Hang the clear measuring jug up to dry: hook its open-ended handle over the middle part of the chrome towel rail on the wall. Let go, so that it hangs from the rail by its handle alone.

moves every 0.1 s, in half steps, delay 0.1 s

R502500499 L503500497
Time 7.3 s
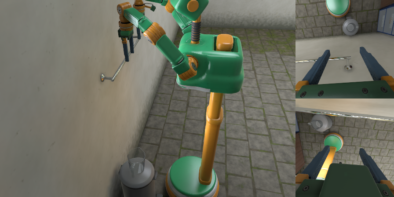C537 R479641590499600500523501597080e528598592 L467638519500600500477500403080e500594483

R502504499 L503504497
R503512497e496514499 L502512499e497514503
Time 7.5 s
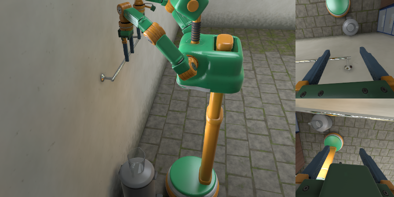C537 R479641590499600500523501597080e528598592 L467638519500600500477500403080e500594483

R503524497e497526497 L502524499e499528504
R502536499e497538497 L503536497e499540504
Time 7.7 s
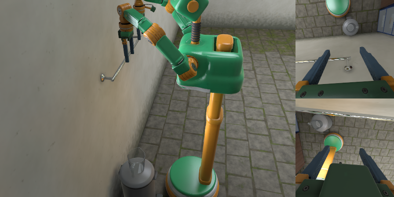C537 R479642589499600500523501597080e528598592 L467640519500600500477500403080e500595482

R502546499e498544501 L503546497e498544499
R502554499e500548506 L502554499e495546494
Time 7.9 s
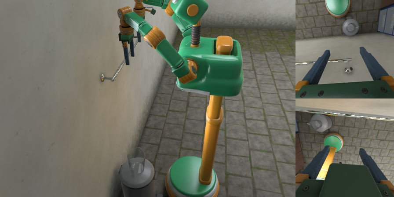C537 R479647590499600500523501597080e528602592 L467644519500600500477500403080e500599483

R503550497e499546504 L502550499e497544497
R503542497e498544499 L502544499e498544501
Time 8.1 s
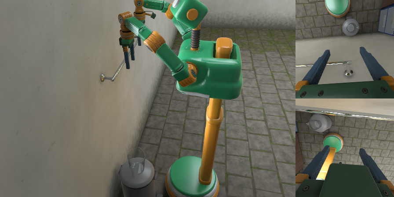C537 R479653590499600500523501597080e528607593 L467650519500600500477500403080e499604482

R503540497e497542497 L503542497e499544502
R502540499e497542497 L503540497e499544504
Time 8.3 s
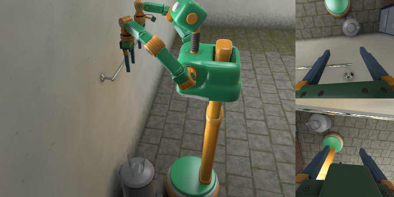C537 R479657590499600500523501597080e528611593 L467654519500600500477500403080e499608482

R502540499e496544499 L503540497e499544502
R502542499e498544499 L502544499e498544501
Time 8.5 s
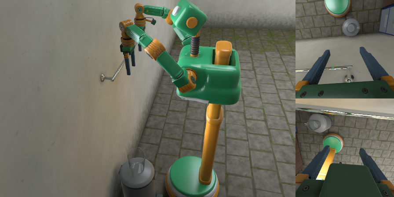C537 R479661590499600500523501597080e528616593 L467658519500600500477500403080e500612482

R502542499e498542499 L502542499e498544501
R503538497e497542497 L502538499e499544504
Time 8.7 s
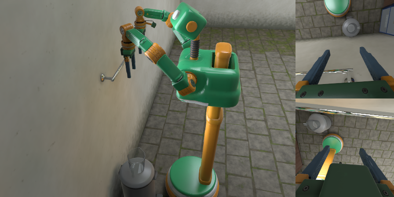C537 R479666590499600500523501597080e528620593 L467663519500600500477500403080e499617482

R503538497e497544497 L503538497e499544504
R502542499e496544499 L503542497e499544502
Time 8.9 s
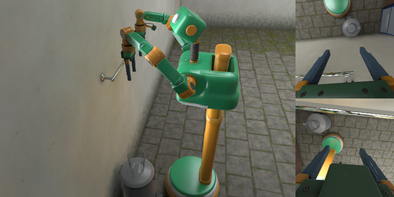C537 R479670590499600500523501597080e528624593 L467667519500600500477500403080e499621482

R502542499e496544499 L503542497e498544501
R502542499e496544499 L502542499e497544503
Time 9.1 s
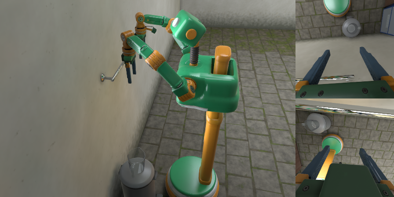C537 R479674590499600500523501597080e528629593 L467672519500600500477500403080e500625482

R502540499e497542497 L502540499e497544503
R503542497e498542499 L502542499e499544502
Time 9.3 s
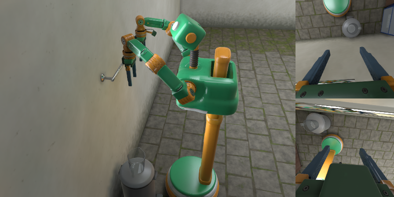C537 R479679590499600500523501597080e528633593 L467676519500600500477500403080e499630482

R503536497e497542497 L502538499e499544504
R502528499e494540492 L503528497e500542508
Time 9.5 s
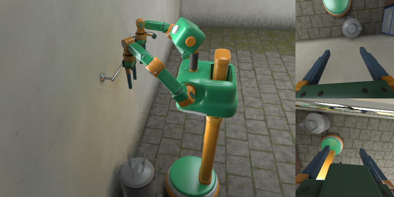C537 R479683589499600500523501597080e528637593 L467680519500600500477500403080e499634482

R502516499e494526492 L503516497e500528508
hold
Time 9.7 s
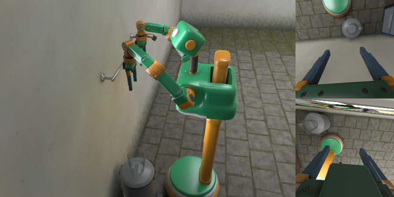C537 R479685590499600500523501597080e528641592 L467683519500600500477500403080e500638482

hold
hold
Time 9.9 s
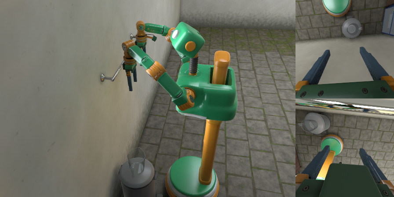C537 R479686590499600500523501597080e528643592 L467683519500600500476500403080e500640483

L501502498
hold
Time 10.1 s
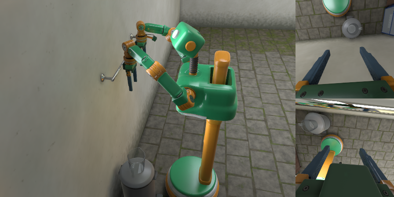C537 R479686590499600500523501597080e528642592 L467683519500600500477500403080e500639483

L504512495500504500500
L505534489500514500500
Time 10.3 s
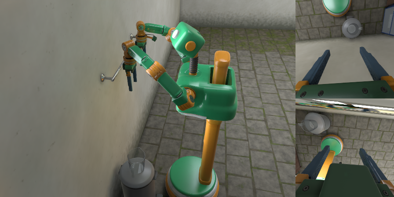C537 R479686590499600500523501597080e528643592 L467683519500600500476500403080e500640483

L512560483501524502500e481514446
L520580475501534502500e474524429
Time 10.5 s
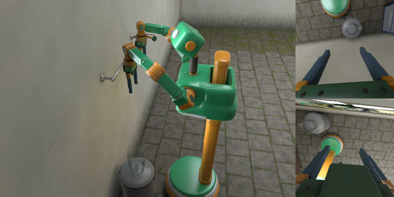C537 R479686590499600499523501597080e528643592 L468688518500600500470500404080e499640480

L526590468501540502500
L533594466501540502500
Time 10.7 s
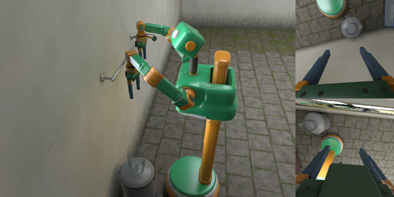C537 R479686590499600499523501597080e528643592 L470697515499600501458500409080e497642473

L538596464499540502500
L541596462499542502500
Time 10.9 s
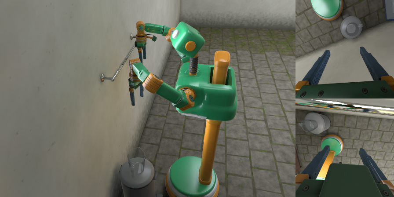C537 R479686589499600499523501597080e528642592 L473707512497600502446500416080e495644465

L538594464499542502500e493528462
L536594465499540502500
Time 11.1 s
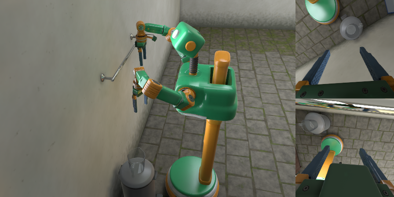C537 R479686589499600499523501597080e528643592 L477717508496600502434499425080e494648460

L531596468498540501500
L526596470498540501500e474558477
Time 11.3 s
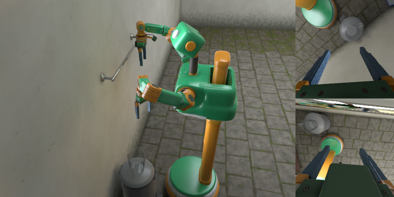C537 R479686589499600499523501597080e528643592 L480727504496600503424498436080e494651456

L518594474498540501500e469574478
L509594478499540502500e474578484
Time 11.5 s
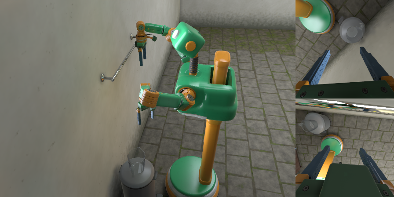C537 R479686589499600500523501597080e528643592 L482737501495600502415497448080e491656454

L500594481499540504497e479580487
L493594483496540505500e482580490
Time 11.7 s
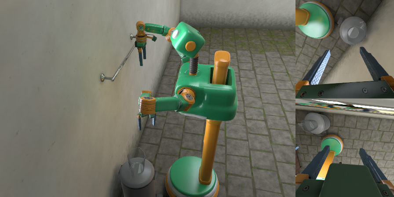C537 R479686589499600500523501597080e528643592 L483747499496600503408497461079e488664452

L487594488496540505497e487576496
L481594488498540506500e491572503
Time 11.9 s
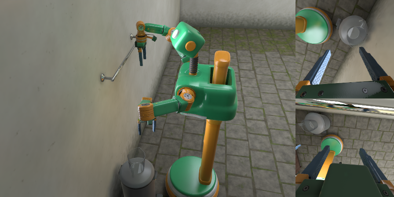C537 R479686589499600500523500597080e528642592 L482757498495600503403496475074e486673451

L478596489498540506496e498568501
L478594489498540506500e500564508
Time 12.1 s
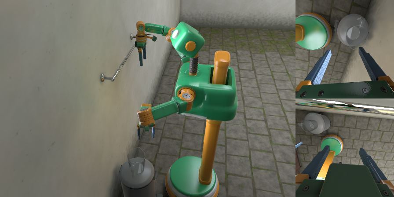C537 R479686589499600500523501597080e528643592 L480768497494600503401494489070e485681451

L483594488498540506497e503564511
L485596487498540506500e507564512
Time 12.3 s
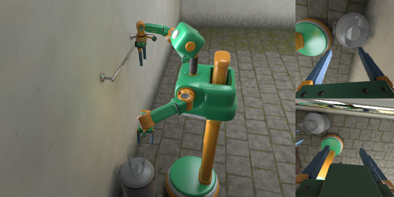C537 R479686589499600500523501597080e528643592 L478778496493600504400493504067e485688452

L490586484498532506500
L496566486498520506500
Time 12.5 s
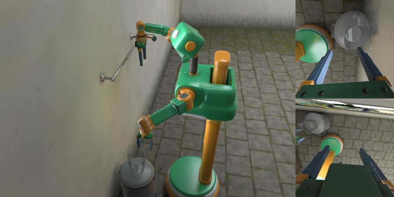C537 R479686589499600500523500597080e528643592 L477788495493600504402492517067e486694453

L499542491499510504500
L499518496
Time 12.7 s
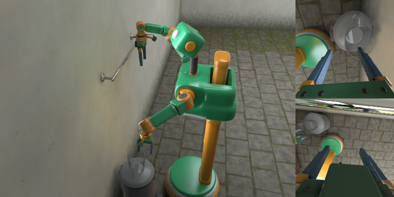C537 R479686589499600500523500597080e528643592 L476794494492600504403491523067e487699454

L499502498499500502497
L500498500499500502497
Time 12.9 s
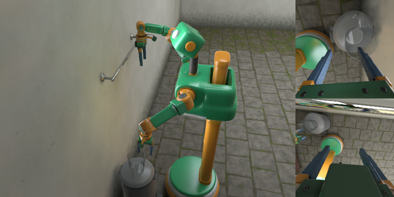C537 R479686589499600500523500597080e528643592 L476796493491600504403491524067e487700455

hold
hold
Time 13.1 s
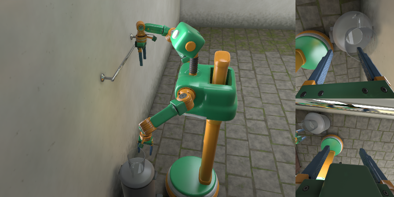C537 R479686589499600500523500597080e528643592 L476795493491600504403490524064e487700455

hold
L499520504502500501497
L500542506502498501487
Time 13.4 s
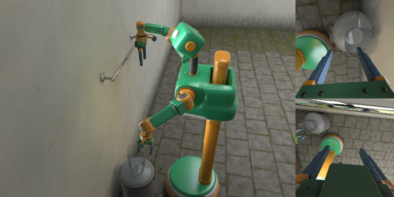C537 R479686589499600500523500597080e528643592 L476795493491600504403490524064e487700455

L497560510504498501500
L496570511504498501487
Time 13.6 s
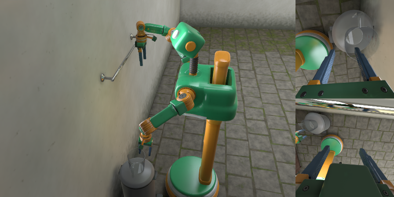C537 R479686589499600500523500597080e528643592 L476800494491599504403490524051e487703457

L495572509
L496564505501500502492
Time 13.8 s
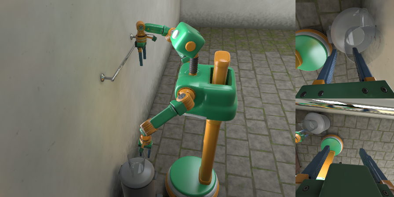C537 R479686589499600500523500597080e528643592 L475807495491599506403490523038e488708461

L497552503
L498538501
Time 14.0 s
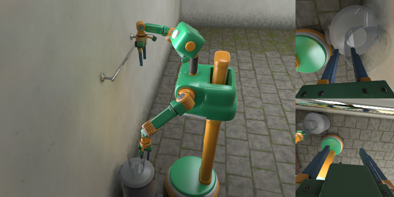C537 R479686589499600500523500597080e528643592 L475814496491599506403490523030e490713465

L498520499
hold
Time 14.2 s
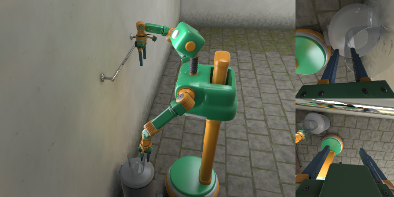C537 R479686589499600500523500597080e528643592 L474819497490599506403489523030e492716468

L500500500
L500500500500500500470
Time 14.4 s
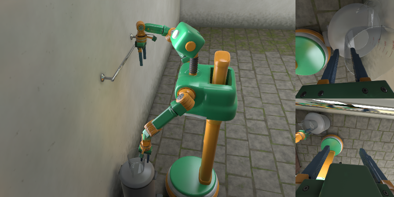C537 R479686589499600500523500597080e528643592 L474820496490599506403489523030e492717468

hold
hold
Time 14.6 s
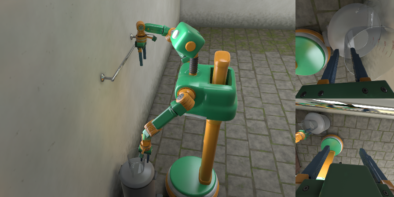C537 R479686589499600500523500597080e528643592 L474820497490599506403489523022e492717469

hold
hold
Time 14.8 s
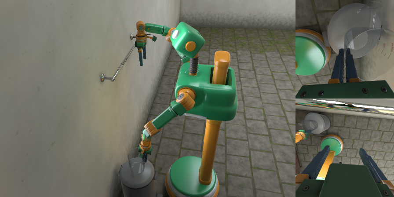C537 R479686589499600500523501597080e528643592 L474820497490599506403489523004e492717469

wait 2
R502498499 L502498499
R502490499e498490501 L502490499e505494497
R502474499e498474501 L502474499e505478497
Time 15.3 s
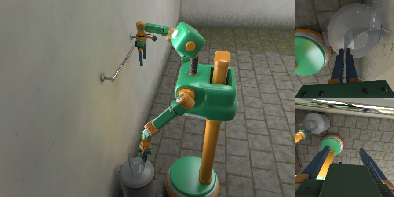C537 R479686589499600500523501597080e528643591 L474820496490599506403489523004e492717469

R504458499e496460499 L502456501e501460498
R504448499e495456494 L502444501499500502500e495450494
